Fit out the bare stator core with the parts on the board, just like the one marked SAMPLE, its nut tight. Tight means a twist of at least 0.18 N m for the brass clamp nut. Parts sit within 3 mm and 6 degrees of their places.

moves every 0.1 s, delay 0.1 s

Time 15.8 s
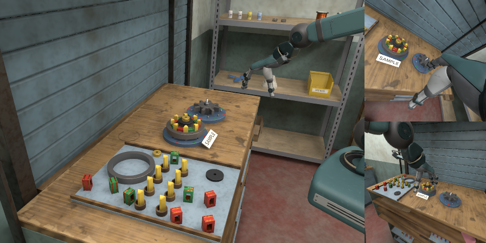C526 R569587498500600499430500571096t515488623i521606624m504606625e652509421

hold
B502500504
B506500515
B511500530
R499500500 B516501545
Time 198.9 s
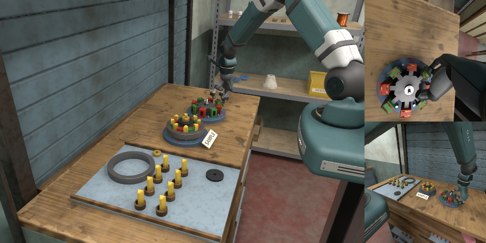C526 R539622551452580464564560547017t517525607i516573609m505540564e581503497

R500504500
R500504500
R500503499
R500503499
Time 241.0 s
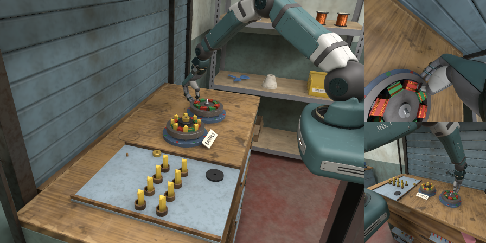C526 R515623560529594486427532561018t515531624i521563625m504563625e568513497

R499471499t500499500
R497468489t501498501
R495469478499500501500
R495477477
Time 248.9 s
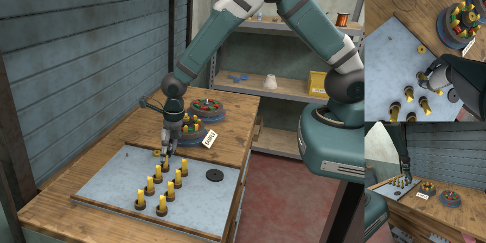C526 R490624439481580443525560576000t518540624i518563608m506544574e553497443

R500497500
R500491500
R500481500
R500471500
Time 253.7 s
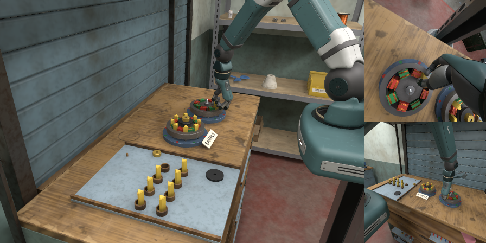C526 R536620540452580535564560452000t522540624i518563608m506544574e577495486

hold
Rt500490501i500499500
Rt500481500
Rt502483499
Rt499481499i500501500
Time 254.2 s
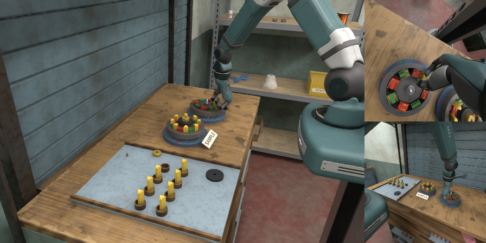C526 R536620540452580536564560452005t522534624i518563608m506544574e577495486

Rt499494500i500501500
Rt498500501i500500501
Rt499505501i500499500
Ri500499500
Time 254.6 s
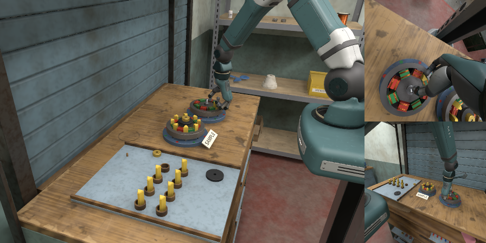C526 R536621540452580536564560453019t521519624i518564608m506544574e577495486

hold
hold
R502499498t497493495
R504495496t496493486
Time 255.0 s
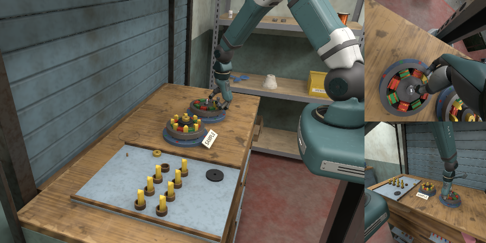C526 R536621540452580536564560453015t521524625i518563608m506544574e577495486

R505484496t496493483
R502474494500498500500t497498487
R495474480500490500500t499504493
R488480464500480500500t500508498
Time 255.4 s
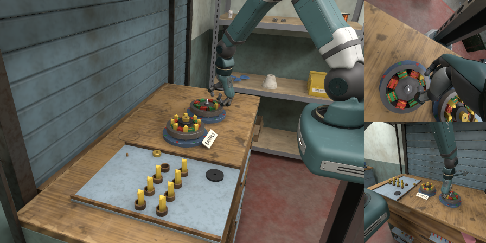C526 R537614538451580535565560453021t517518609i518563608m506544574e580491482

R483489449500472500500t501512499
R481496441500467500500t501512500
R480500439500465500500t500501499i500496499
R479500438500465499500t501505497i502489496m500500498
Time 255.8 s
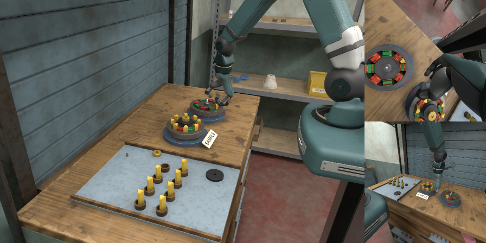C526 R530609518441580515577561481009t517529607i518563608m506544574e581484471

R479500438500465499500t500500499i500498500m500500501
R479500438500464500500m500500501
R479500438500464500500t500502501i499504502m500500501
R478500437500465500500t500503499i500497498m500500499
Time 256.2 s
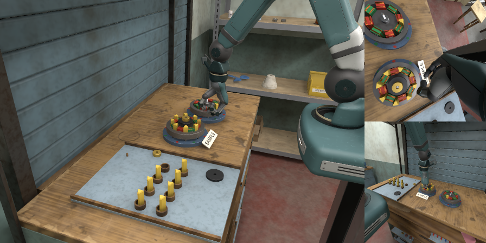C526 R522609490442580484577560521005t518531606i519558607m506543574e580482460

R477500438500465500500t501510496i502490495m500500497
R477500438500464500500t500501500i500499500m500500499
R477500439500465500500i499504502m500500501
R478500440500466500500
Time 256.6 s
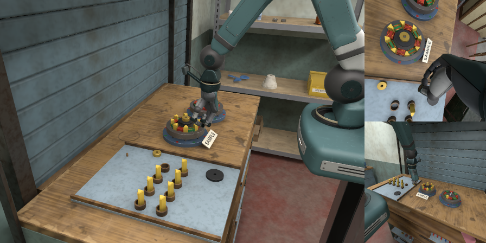C526 R513609462458580457556560557000t518538604i520553605m506543572e576481451

R480503447500470500500
R483506457500476500500
R489511474500485500500
R495515490
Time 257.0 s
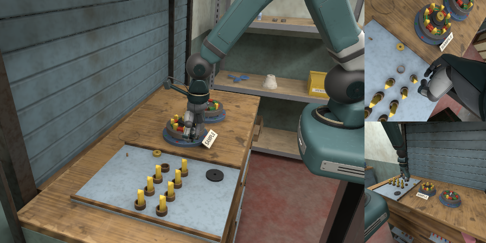C526 R507610441478580444530560574002t518534606i518560608m506543574e570484443

R499511498500498501500
hold
hold
Rt500498508
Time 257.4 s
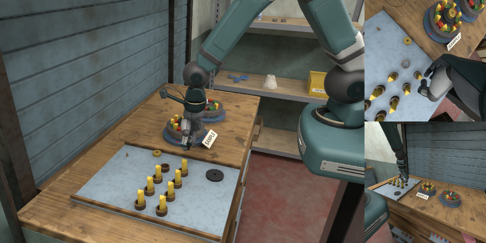C526 R505614436483580442522560577002t518534606i518560608m506544574e567486442

Rt500503509
Rt500502509
Rt499501507
Rt499498506
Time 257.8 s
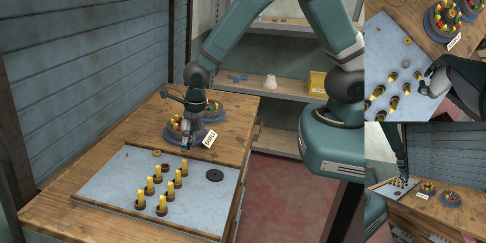C526 R505614436483580442522560577002t518535614i518560608m506544574e567486442

Rt499497505
Rt499496504
Rt499496503
hold
Rt499497502
hold
Rt499498501
R500501500
R500507499500502500500
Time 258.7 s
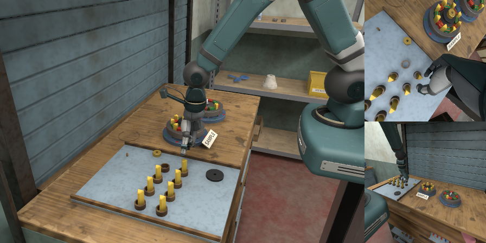C526 R505614436483580442522560577009t515527624i518560608m506544574e567486442

R499515498500503500500
R499520498500503500500
R499520499500502500500
R500515499
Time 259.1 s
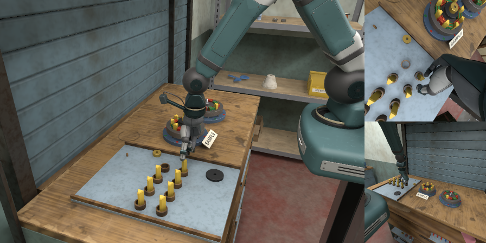C526 R505620435481580443524560576010t515527624i518560608m506544574e563489441

R500509498
R499504498
hold
R500500500
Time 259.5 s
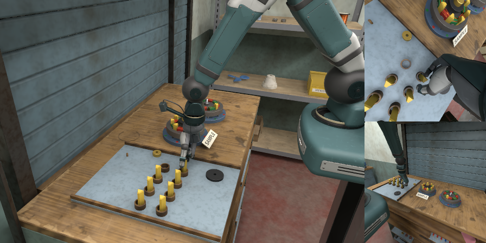C526 R504624435481580443525560576010t515527624i518560608m506544574e560491441

hold
Rt500489500
Rt500505500
Rt501518498
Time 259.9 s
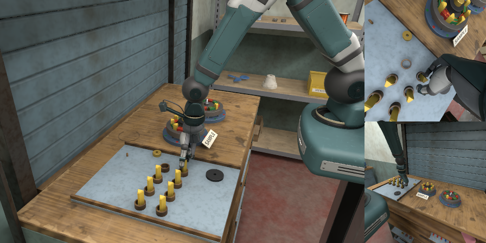C526 R504624435481580443525560576011t515525624i518560608m506544574e560491441

hold
Rt501514499
Rt501511498
Rt502517494
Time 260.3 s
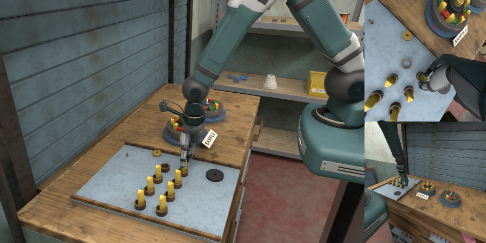C526 R504624435481580443525560576000t515538624i518561608m506544574e560491441

Rt502517494
Rt503515494
hold
Rt503513495i501496499
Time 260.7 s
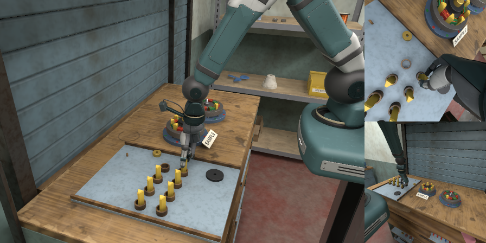C526 R504624435481580443525560576000t516542623i518564608m506543574e560491441

hold
hold
R500496500
R500490500
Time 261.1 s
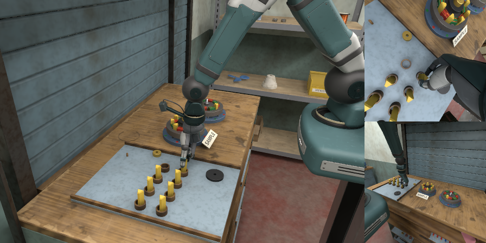C526 R504624435481580443525560576000t516542623i518564608m506543574e560491441

R500479500
R501469501500501500500
R503459506500502500500
R506456516500505500500
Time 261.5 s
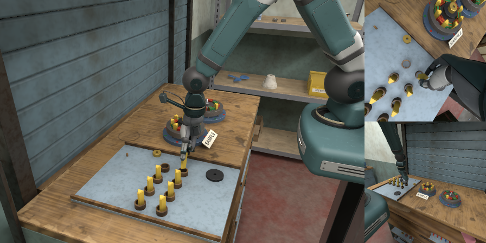C526 R504616435480580443525560576000t516543623i518565609m506543574e566487441

R513469537500511499500
R520487555500516499500
R523498564500518500500
R525501565500519500500
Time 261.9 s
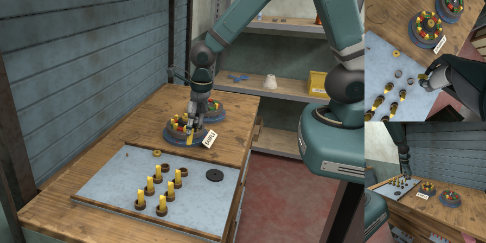C526 R509603449472580447536560571000t516543623i518565609m506543574e578480446

R525501565500520500500
R524501566500520500500
R524501566500520500500
R524501566500520500500
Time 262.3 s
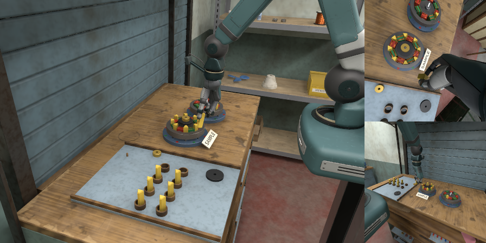C526 R519603477458580456555560558000t516543623i518565609m506543574e583479455

R524501565500520500500
R524501566500520500500
R523501566500520500500
R523501565500520500500
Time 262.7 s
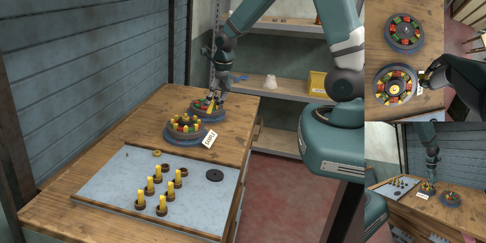C526 R529603506448580470569560540000t516543623i518565609m506543574e585481465

R523501566500520500500
R523501564500520500500
R520504558501518500500
R517508549501515501500
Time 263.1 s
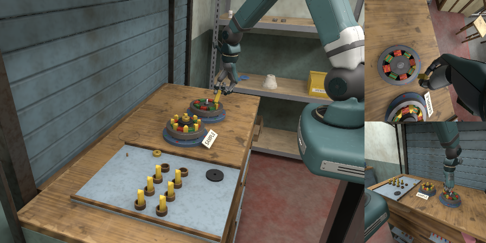C526 R538603534442580486578560518000t516543623i518565609m506543574e586486478

R510514530501509500500
R504518513500504500500
R501513503
hold
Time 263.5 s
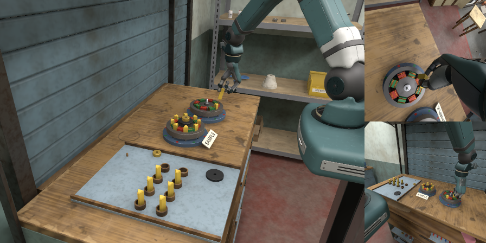C526 R543608548440580494580560507000t516543623i518565609m506543574e586491487

hold
hold
hold
R501504500
R501507500500498500500
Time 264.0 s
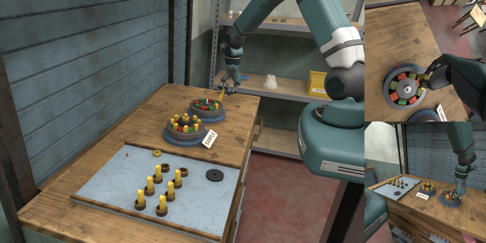C526 R543609548440580495580560507000t516543623i518565609m506543574e586492487

R499507500
R497506500
R494505500
R493504500
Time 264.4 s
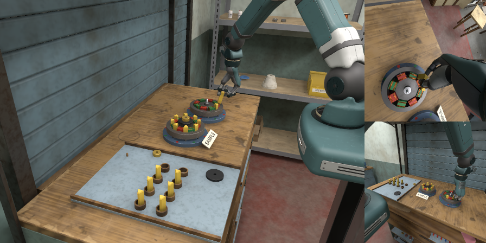C526 R543612548440580493580560508000t516543623i518565609m506543574e585493489

R493505500
R494506500
R496508500
R497511500
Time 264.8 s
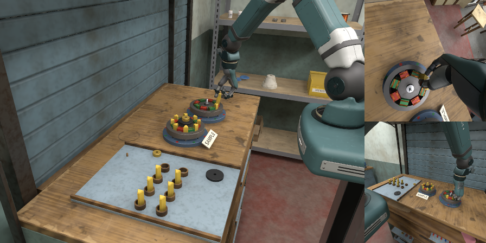C526 R540614548440580494580560508000t517543623i518565608m506543574e583495490

R497512500
R498512500t508511495
R497510500t510511495
R497508500t513511496
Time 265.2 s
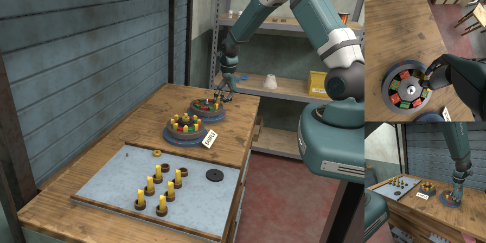C526 R539618548440580494580560508000t517542623i518565608m506543574e581497492

Rt512511496
Rt508510496
R498501500t498501500i500497500
Rt493501500
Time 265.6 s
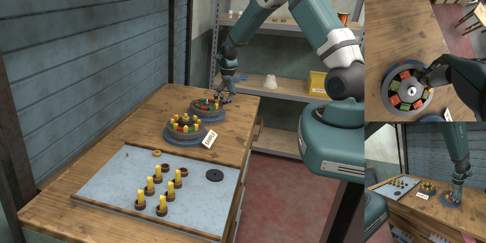C526 R539620548440580494580560508000t530548621i518563608m506543574e581498492

Rt498488504i500499500
Rt495471505i501500500
Rt495466505
Rt495469502
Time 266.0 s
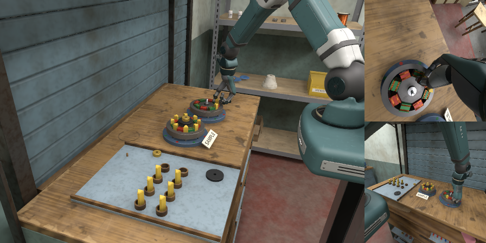C526 R539620548440580494580560508000t527538624i518562608m506543574e581498492

Rt497484500i500500501
Rt499496499
Rt499496499
Rt496496499
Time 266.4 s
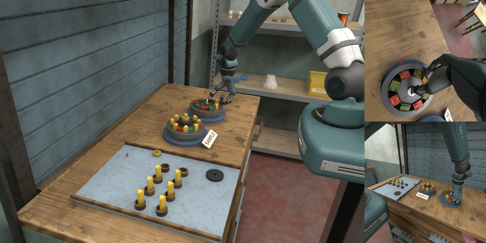C526 R539620548440580494580560508022t523516627i519563608m506543574e581498492

Rt494497499
hold
Rt495498500i500499500
Rt495498500
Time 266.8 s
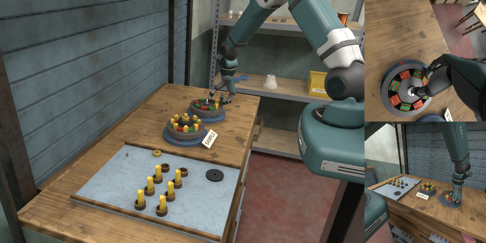C526 R539620548440580494580560508023t519515625i519563608m506543574e581498492

Rt496499499
R499500500t496494497i499500500
R502498500t499498490
R505494500t501501483
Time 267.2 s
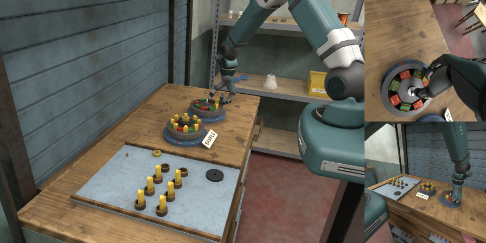C526 R539620548440580494580560508023t515515624i518563608m506543574e581498492

R505482499
R501472495500499500500t501506490
R491474477500493500500t501509496
R480483456500487500500t501510499
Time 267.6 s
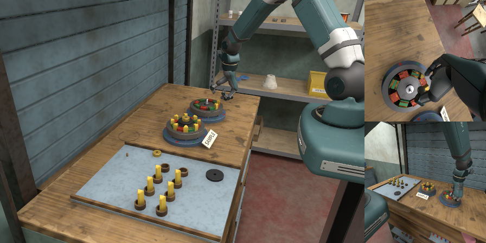C526 R540614547440580494579560509021t516517608i518563608m506543574e583494489

R473492443500484500500t502513499
R470497439500482500500t501509500i500499500
R469499437500481500500t500503498i501494497m500500499
R469500436500482500500t500499500i500497500m499500500
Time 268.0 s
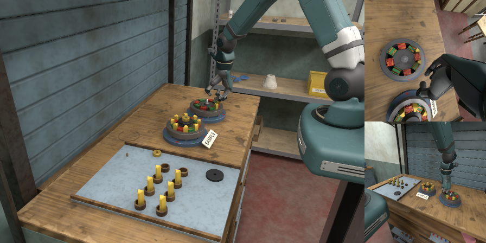C526 R530609525443580481575560526008t517530607i518563608m506543574e581487477

R470500436500482499500t500501500m500500501
R470500436500481499500m500500501
R469500436500481500500t500504500
R469500436500481500500t501507497i502492496m500500498
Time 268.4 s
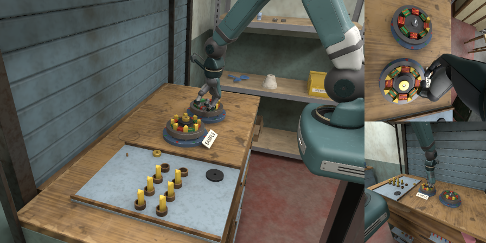C526 R518609497450580466566560545005t517532606i518560608m506543574e577485465

R469500436500481500500t500502500i500499500m500501500
R468500437500481500500t501503498i501496498m500500499
R468500437500481500500t500498502i499504502m500500501
R468500436500482500500t500498501
